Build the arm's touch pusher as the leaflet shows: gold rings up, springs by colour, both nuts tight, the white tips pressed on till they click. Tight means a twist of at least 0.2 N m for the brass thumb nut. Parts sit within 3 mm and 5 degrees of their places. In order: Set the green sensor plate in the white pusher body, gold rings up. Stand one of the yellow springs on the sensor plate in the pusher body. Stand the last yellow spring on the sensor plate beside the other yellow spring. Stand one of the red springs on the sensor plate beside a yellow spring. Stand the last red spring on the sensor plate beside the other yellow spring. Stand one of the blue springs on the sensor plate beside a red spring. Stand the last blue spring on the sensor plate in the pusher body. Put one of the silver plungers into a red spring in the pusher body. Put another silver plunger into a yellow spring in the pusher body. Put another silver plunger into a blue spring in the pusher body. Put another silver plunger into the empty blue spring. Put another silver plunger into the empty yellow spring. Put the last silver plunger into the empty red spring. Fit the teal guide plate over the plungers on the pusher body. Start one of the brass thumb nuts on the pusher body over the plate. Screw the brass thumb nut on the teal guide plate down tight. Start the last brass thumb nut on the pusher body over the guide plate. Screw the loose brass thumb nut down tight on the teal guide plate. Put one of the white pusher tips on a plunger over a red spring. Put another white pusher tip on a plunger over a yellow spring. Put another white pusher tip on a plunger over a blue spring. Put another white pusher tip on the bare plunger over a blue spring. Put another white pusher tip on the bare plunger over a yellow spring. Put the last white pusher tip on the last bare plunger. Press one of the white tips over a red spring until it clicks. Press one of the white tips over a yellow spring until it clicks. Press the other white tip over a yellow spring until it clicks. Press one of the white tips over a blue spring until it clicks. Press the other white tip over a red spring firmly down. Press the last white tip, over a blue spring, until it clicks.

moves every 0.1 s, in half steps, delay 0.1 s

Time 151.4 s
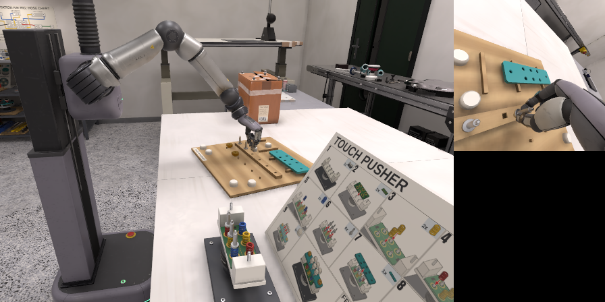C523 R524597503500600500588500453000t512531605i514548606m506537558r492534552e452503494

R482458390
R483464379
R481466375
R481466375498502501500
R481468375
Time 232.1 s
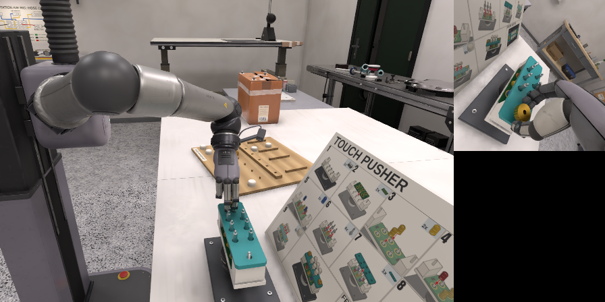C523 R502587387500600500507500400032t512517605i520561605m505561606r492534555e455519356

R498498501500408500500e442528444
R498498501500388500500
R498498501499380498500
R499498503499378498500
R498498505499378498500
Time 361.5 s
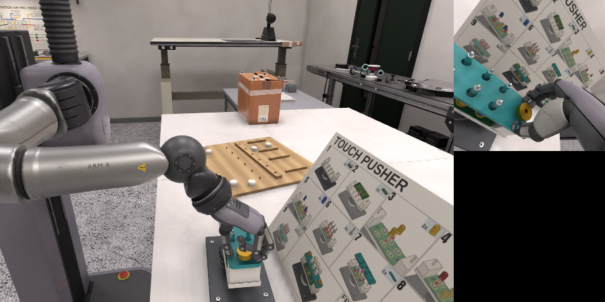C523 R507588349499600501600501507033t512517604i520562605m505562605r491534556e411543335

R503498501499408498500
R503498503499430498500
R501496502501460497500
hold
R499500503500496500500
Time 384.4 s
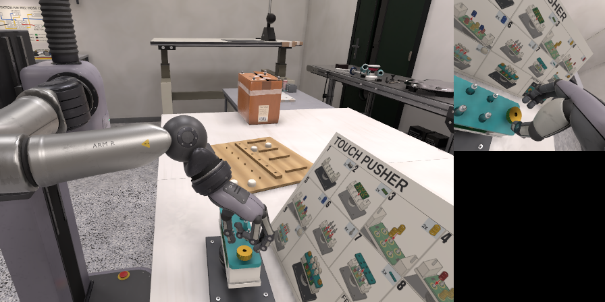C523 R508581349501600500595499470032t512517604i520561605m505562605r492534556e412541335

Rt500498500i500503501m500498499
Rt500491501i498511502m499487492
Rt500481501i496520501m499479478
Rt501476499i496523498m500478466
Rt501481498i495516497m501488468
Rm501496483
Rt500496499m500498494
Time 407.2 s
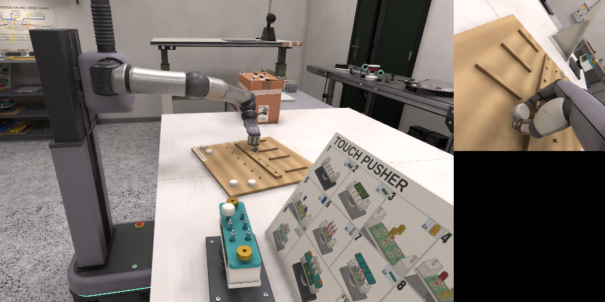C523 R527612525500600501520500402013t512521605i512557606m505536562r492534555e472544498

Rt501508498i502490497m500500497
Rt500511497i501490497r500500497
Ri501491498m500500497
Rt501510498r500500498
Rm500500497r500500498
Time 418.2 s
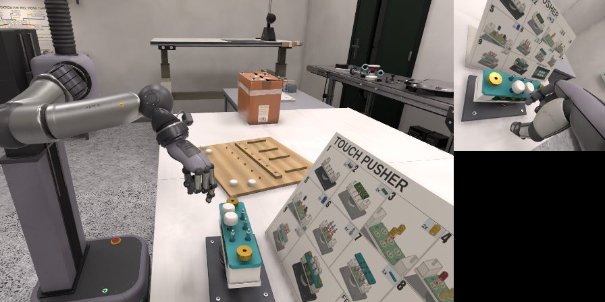C523 R487578385501600499580499440022t512515605i512564606m506536562r492534555e394545389

R535526625
R541528623
R545530622500502500500
R550532620
R555534616
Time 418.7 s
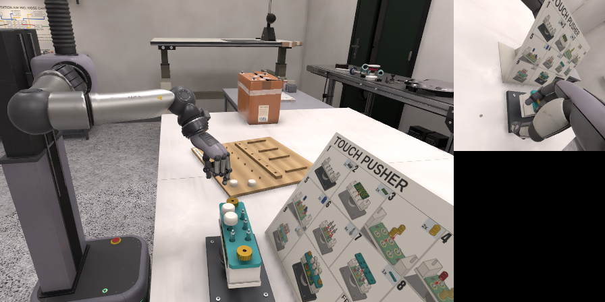C523 R496585412501600499579499439022t512515605i512564606m506536562r492534555e411536394

R560536612
R564536611
R564534611502502499500e598484580
R564536611e592498587
R563534607e585506593
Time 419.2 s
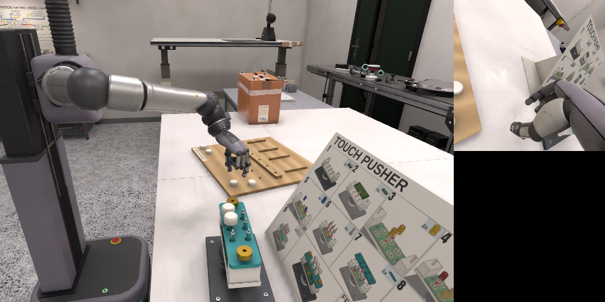C523 R510593438500600500579500438022t512515605i512564606m506536562r492534555e433530411

R557534597e571512590
R543536574499500498500e553518573
R525540546
R512528521
hold
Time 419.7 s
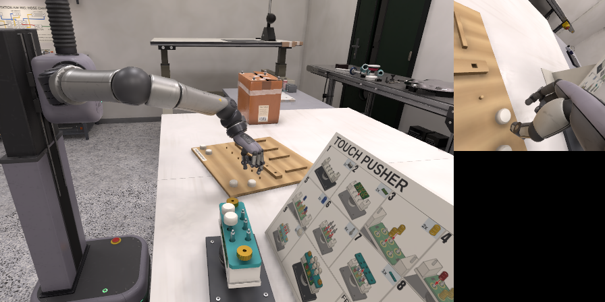C523 R520602455500600500578500438022t512515605i512564606m506536562r492534555e444533426

hold
hold
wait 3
R497496499
hold
hold
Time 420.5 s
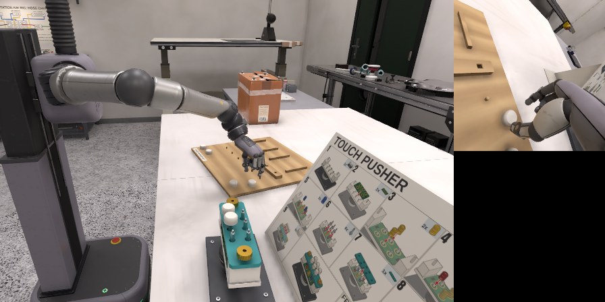C523 R520603455501600500578499438022t512515605i512564606m506536562r492534555e444533426

hold
R496518501
R496540499501500502500
R497552499
R498546501
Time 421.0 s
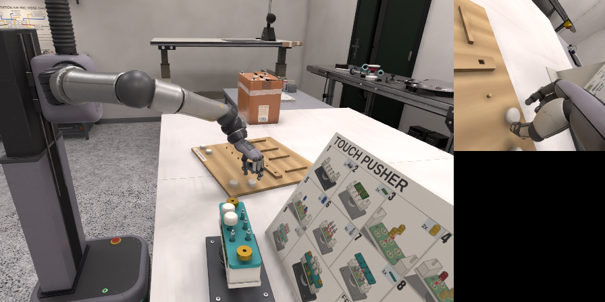C523 R520608455500600500578500438022t512515605i512564606m506536562r492534555e445536427

R499528503
hold
hold
hold
R498498501t500505500i500494499
Rt500506500i500493500
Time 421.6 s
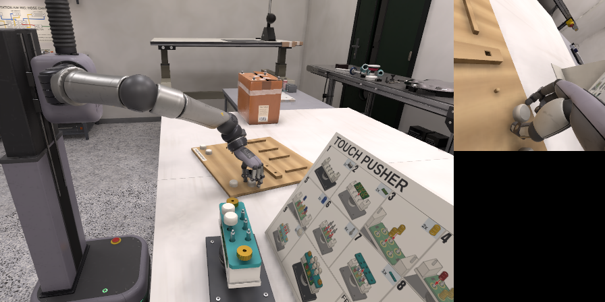C523 R520612455500600500578500438021t512516605i512563606m506536562r492534555e445537428

Ri500493500
R498498501t500505500i500494500
Rt500501500i500497500
Rt500505499i501494498r500500499
Rt501509498i502490497m500500497r500500497
hold
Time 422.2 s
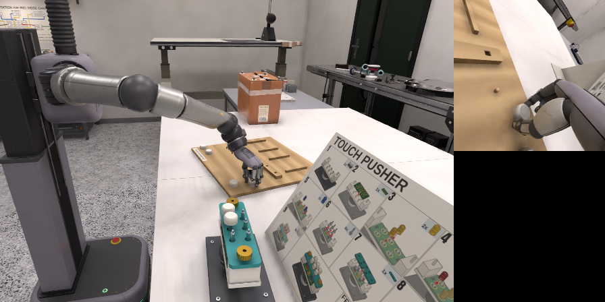C523 R520612455500600500578500438013t512521605i513556605m506536562r492534555e445537428

R498496501t501510498i501491498
R498482501m500500497r500500498
R497464499r500500498
R496442489
R493426473m500500497r500500498e477474464
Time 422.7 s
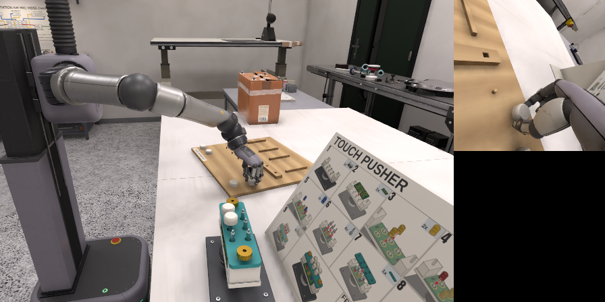C523 R520608454500600500578500438012t513521605i513556605m506536557r492534551e444535426

R487422445
R483426421
R480432405m500501498r500501498
R479436402500498500500
R478436400
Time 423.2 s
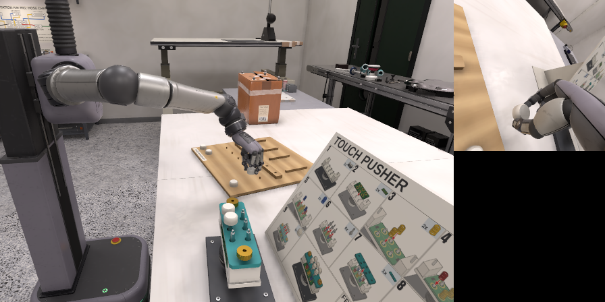C523 R517593439500600500578500438013t513521605i513556605m506537554r492534548e435529413

R478438400
R479442397r500501499
R478446395498498501500
R477452391
R476458390
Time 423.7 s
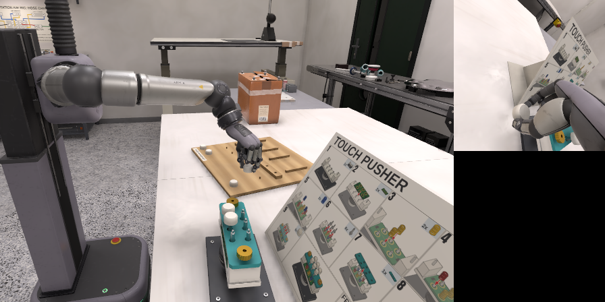C523 R513580415500600500579500439013t513521605i513556605m506537553r492536547e422529401

R478466387499498498500
R478474387
R477482385
R476488383
R476494383500498500500
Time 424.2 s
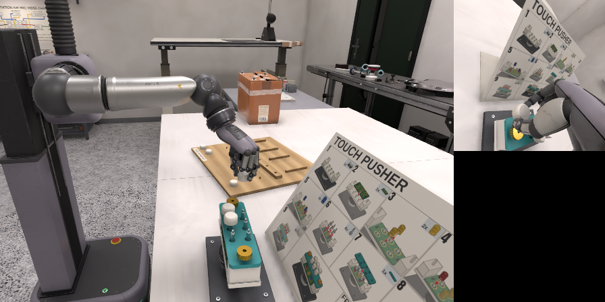C523 R508574389501600500580500440013t513521605i513556605m506537553r492536547e413532396

R477496385
R479498391
R480500401
R485514425
R490524453
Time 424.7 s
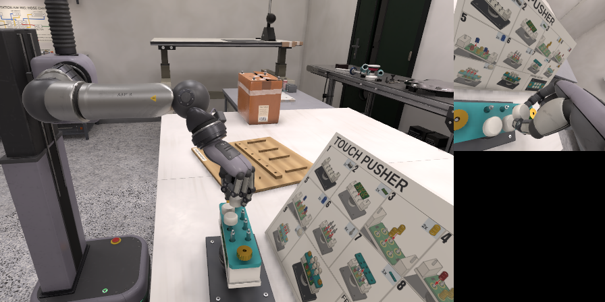C523 R504574364500600501581500441013t513521605i513556605m506537553r492536547e411534395

R495520479
hold
R498500501
hold
hold
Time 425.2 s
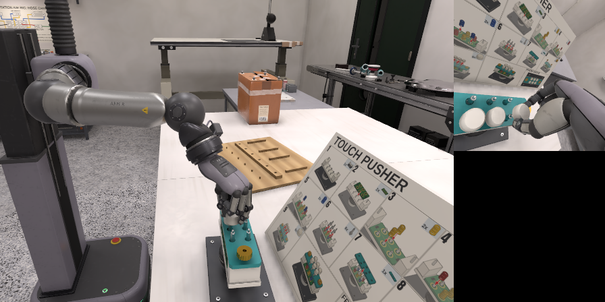C523 R503577360500600500581500441013t513521605i513556605m506537553r492536547e411534395

hold
hold
R499498504
hold
R499500504
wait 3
R498504501
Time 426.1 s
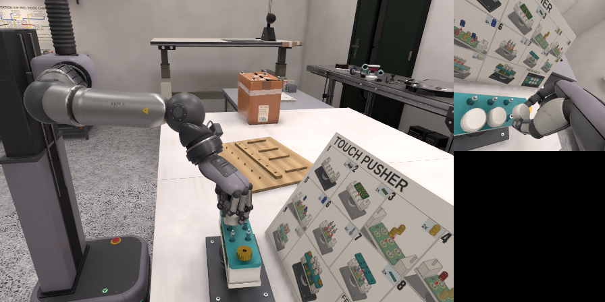C523 R503577360500600500581500441013t513521605i513556605m506537553r492536547e411534395

R497512499
R497518499
R499520498
R500520500
R499518503
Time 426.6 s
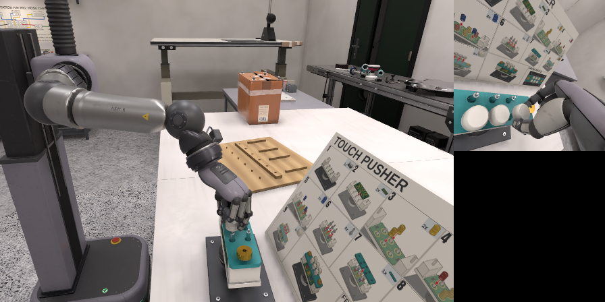C523 R503581360500600500581500441013t513521605i513556605m506537553r492536547e411535395

R499512503
hold
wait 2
Rt501507498i501493498
Rt500502500i500498500
Rt500499500i500501500
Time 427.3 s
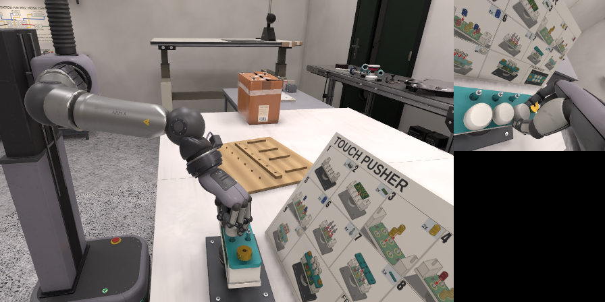C523 R503583360500600500581500441013t513521605i513556605m506537553r492536547e411535395

Rt500498500i500502500
Rt500497500i500503500
Rt500497500i500503500
Ri500503500m500500501r500500501
Rt500499500m500499505r500499504
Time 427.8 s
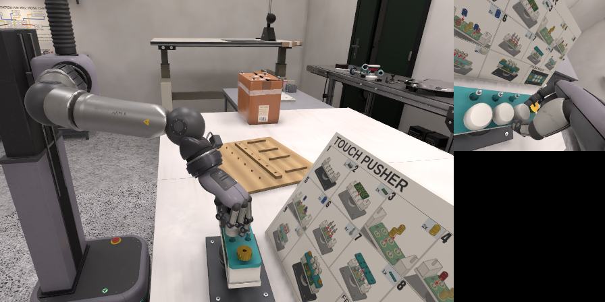C523 R503583360500600500581500441019t512517605i512561606m506537553r492536547e411535395

Rm500499506r500499504
Rm500499506r500499505
Rm499500504r500499505
Rm499500503
R499494503
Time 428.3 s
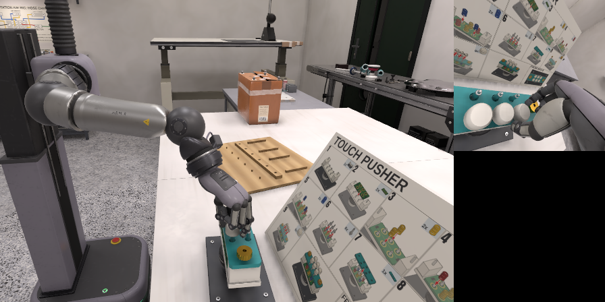C523 R503583360500600500581500441019t512517605i512562606m505536561r492534554e411535395

R499482503
R498466507500498500500i500499500
R498452526500496500500
R499448553498494501500
R500464587498490501500
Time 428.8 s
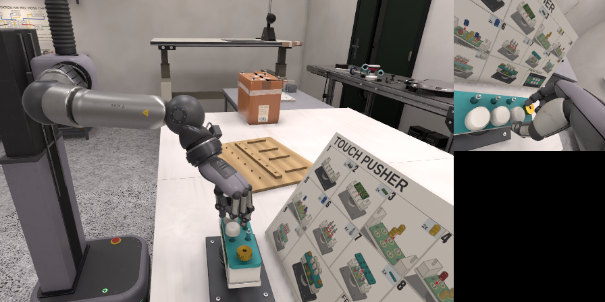C523 R503576364500600500582500442019t512517605i513561606m505536562r492534555e410535394

R501486614500488500500t500501500
R502504628500486500500
R502510633500486500500
R502512633500486500500
R502512633500486500500
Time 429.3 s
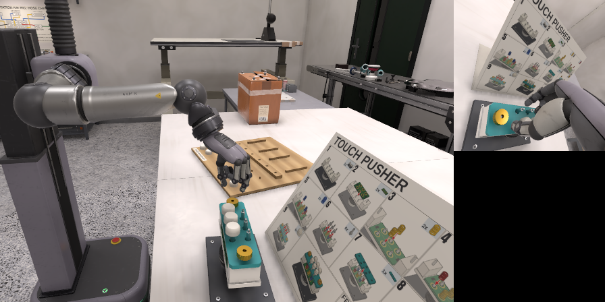C523 R503576391501600499587499451018t513518605i513561606m505536562r492534555e407536393

R500512633500486500500e519496506
R500512633503486501500e524496509
R498512634503484501500e528488514
R495514633502484499500e536484517
R491514632500486500500e539484520
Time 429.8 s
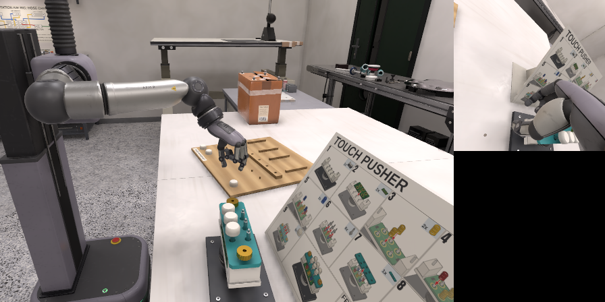C523 R503579421501600500592499461018t513518605i513561606m505536562r492534555e413534396

R487516634500486500500e545482527
R485518632500486500500
R482518631500484500500
R480518630500486500500
R475520629501486502500
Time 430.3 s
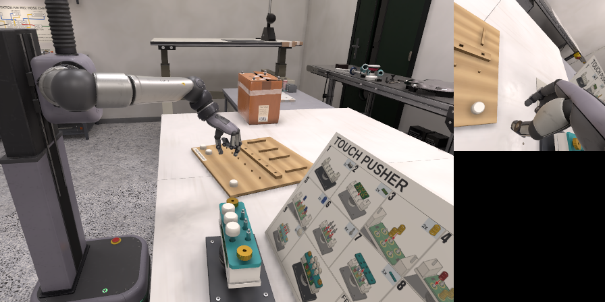C523 R500583450501600499596499472018t513518605i513561606m505536562r492534555e424529403

R473522628501486502500
R470522627500484500500e554490553
R466522626502484499500e555494561
R464524627502486499500e555494566
R461524626500486500500e556496576
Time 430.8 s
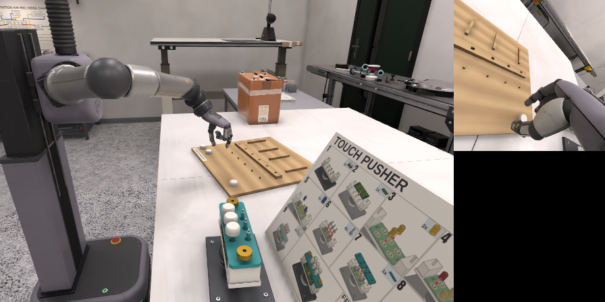C523 R492589481501600499599499484018t513518605i513561606m505536562r492534555e437526416

R459526624500486500500
R459526624500486500500
R458526623500486500500
R456526623500486500500e540510596
R456526623502486499500e534516598
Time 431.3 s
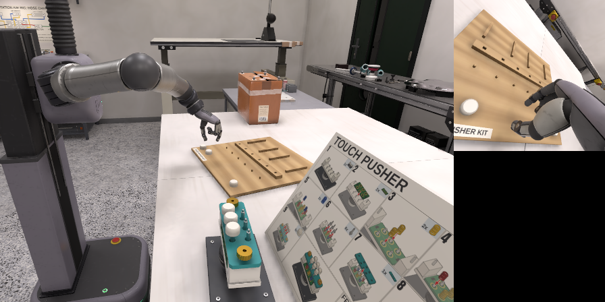C523 R483594506501600499600499493018t513518605i513561606m505536562r492534555e448526437

R458526618502486499500e527522596
R462526611502488499500
R469532583500490500500
R480536553
R490528525500496500500
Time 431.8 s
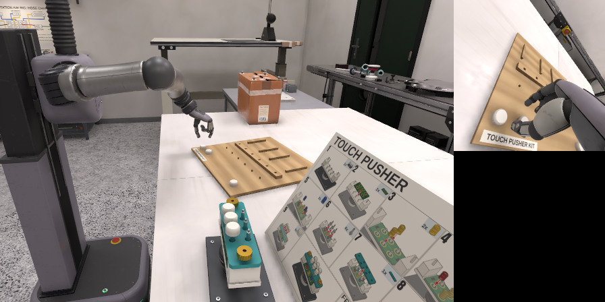C523 R476601528501600499600499502018t513518605i513561606m505536562r492534555e452530456

hold
hold
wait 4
R499498498
hold
hold
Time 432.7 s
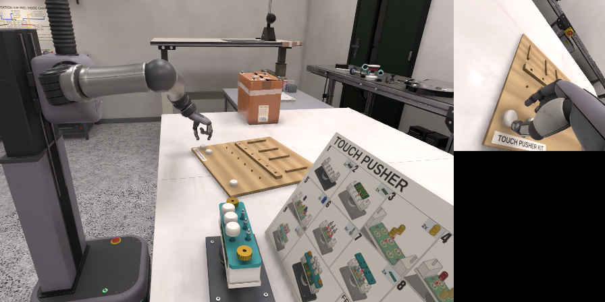C523 R476603528501600499600499503018t513518605i513561606m505536562r492534555e452531457

hold
R496518501t500497500i500502500
R496536499503500501500
R496548499
R497542499
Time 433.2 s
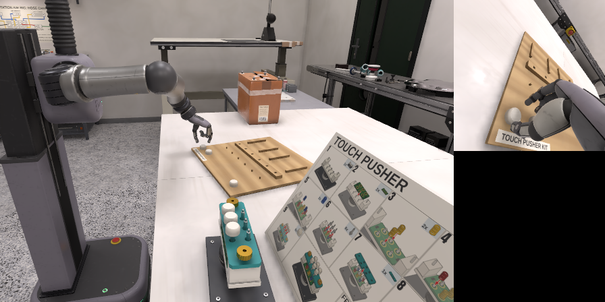C523 R475608528500600500600500503022t512515605i513563606m505536562r492534555e452534458

R498528501
hold
hold
hold
Rt500506500i500495500
Ri500494500
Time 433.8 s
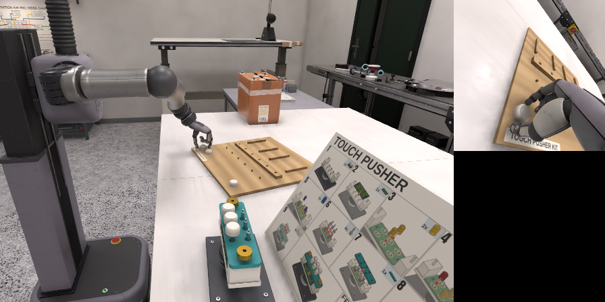C523 R475612528500600501600500503021t512516605i513562606m505536562r492534555e452536459

Rt500506500i500494500
Rt500506500i500493500
Rt500505500i500493500
Rt500503499i500495499
Rt501508498i501491497m500500498r500500498
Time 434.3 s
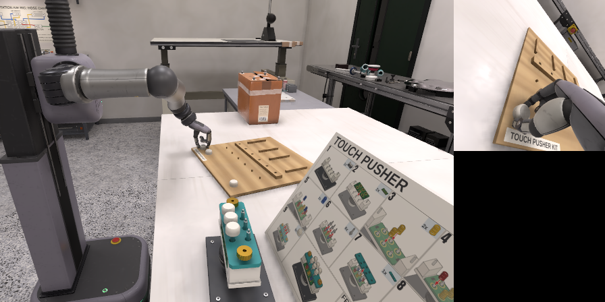C523 R475612528500600501600500503013t512521605i512557606m505536562r492534555e452536458

Rt501509497m501500497
R498496501t501512497i501490497r500500497
R498484501m500500497e500500494
R499466498t501510498r500500498
R504448480500504500500m500500497r500500498
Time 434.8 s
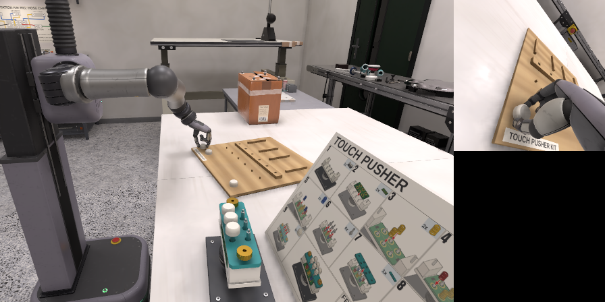C523 R475610528500600501600500503012t513522605i512556605m505536558r492534552e452535457

R507434459500506500500
R514442425500510500500t500510498m500500497r500500498
R520458400500512500500e481474409
R524472381498514501500r500501498e473486393
R525476377498516501500m500501499
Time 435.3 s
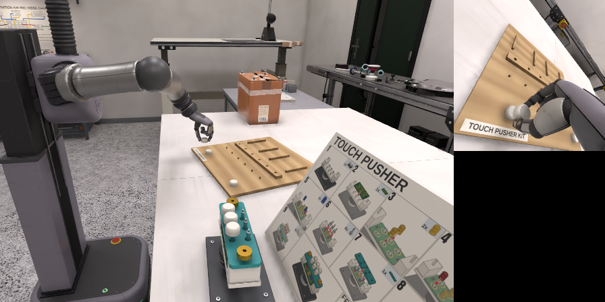C523 R479599511500600501600500495012t512522605i512556605m505536554r492534549e449528441

R523476378498516501500
R523474378500516500500
R523474378500514500500m500501499r500501499
R523476378500516500500e437504405
R526476379498516501500e436512414
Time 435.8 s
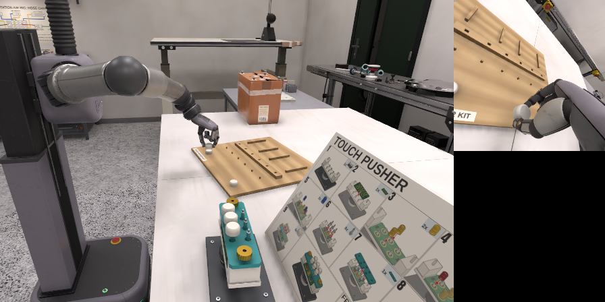C523 R485593483500600501599500483012t512522605i512556605m505538553r492536547e438526418

R526476379498516501500
R526474379498516501500
R523476378498516501500
R523476378500514500500
R525476377499514498500
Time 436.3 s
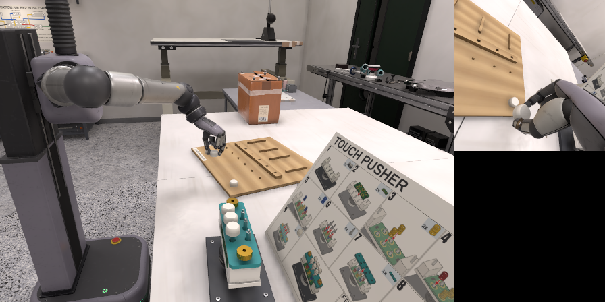C523 R491588455500600501596501471013t512522605i512556605m505538553r492536547e423530402

R526474379499516498500
R526474379498516501500
R524476380498516501500
R525476377498516501500
R525476377500516500500
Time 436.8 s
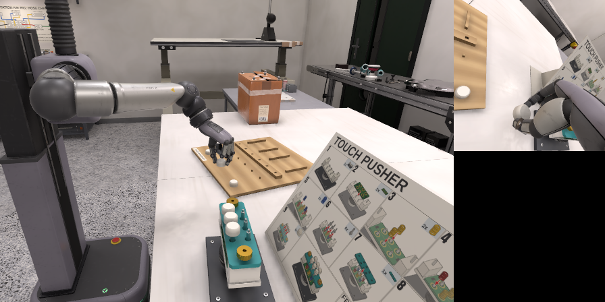C523 R497583427500600501592501460013t512522605i512556605m505538553r492536547e412534395

R526474379500516500500
R524474380499516498500
R524474380497514499500
R525476377497514499500
R526474379498516501500
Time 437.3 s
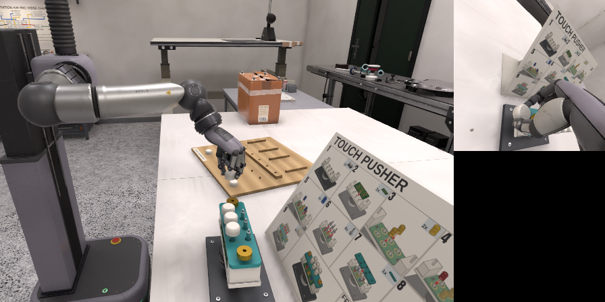C523 R503578399500600501587501450013t512522605i512556605m505538553r492536547e409535394

R523476384500516500500
R520480393499514498500
R516498418497510499500
R511514447497506499500
R506514475
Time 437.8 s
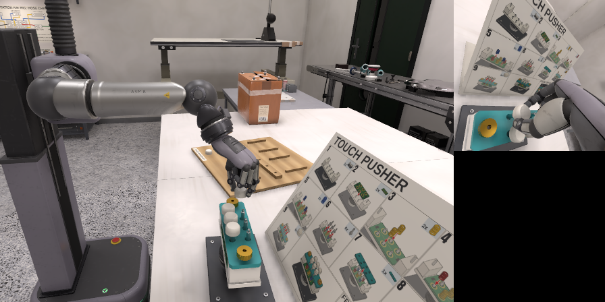C523 R508576377500600501581501442013t512522605i512556605m505538553r492536547e413533396

hold
hold
hold
hold
R499498503500502500500
R499504503
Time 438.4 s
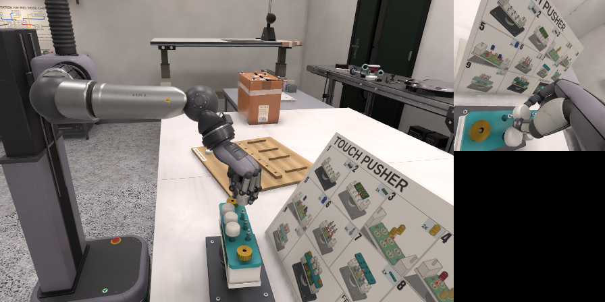C523 R508577376500600500581500441013t512522605i512556605m505538553r492536547e414533396

R501510504
R502518506
R501520504
R499522503
R499522503
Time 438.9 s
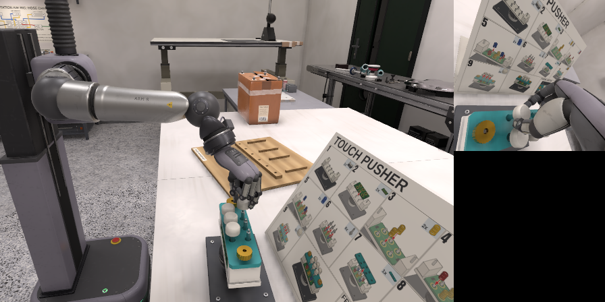C523 R509581377500600500581500441013t512522605i512556605m505538553r492536547e414533396

R499518503
hold
hold
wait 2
Rt501505499i501495499
Rt501500500i500499500
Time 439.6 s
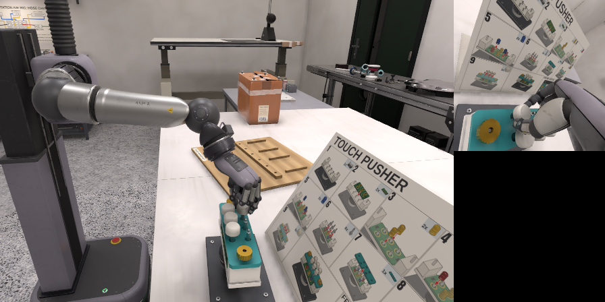C523 R509583377500600500581500441014t512521605i512557606m505538553r492536547e414534396

Rt500498500i500501500
Rt500497500i500503500
Rt500496500i500504500
Ri500504500
Rt500498500m500499504r500499504
Ri500501500m500498506r500498505
